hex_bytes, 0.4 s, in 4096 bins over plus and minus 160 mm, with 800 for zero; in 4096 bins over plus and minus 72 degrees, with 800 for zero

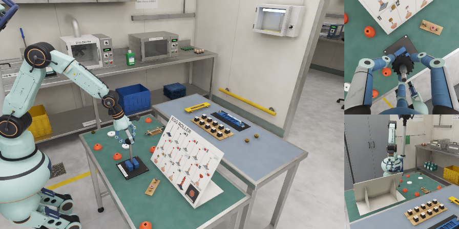R -216 710 1003, 31 95 -1, -49 15 -86, 44, tips 0 -25 146, 26 15 146, -29 17 146. Base. Camera 902, 1 48 88, 100 -1 0

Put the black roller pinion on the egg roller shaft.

7D58108638ED9547FDDBD8008008007FC7DE7FA7D0821815800800800
